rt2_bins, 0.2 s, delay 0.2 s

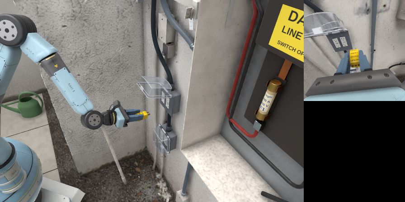R 786 334 1004, 69 68 -27, 70 -71 0, 29. Camera 1093 -384 1748, -24 72 -65, 95 32 0

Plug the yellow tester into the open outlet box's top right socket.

0 135 157 126 128 128 128 252
